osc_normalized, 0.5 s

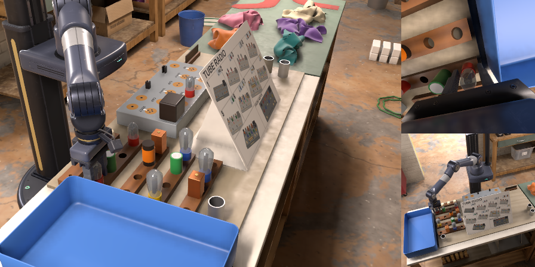R 523 -483 51, 0 1 -100, 11 -99 -1, 44. Base. Camera 1097 -1101 750, -36 74 -57, 89 46 4

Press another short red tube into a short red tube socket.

[-0.001, 0.001, -0.003, -0.008, -0.005, 0.000, 0.99, 0.000, 0.000, 0.000]
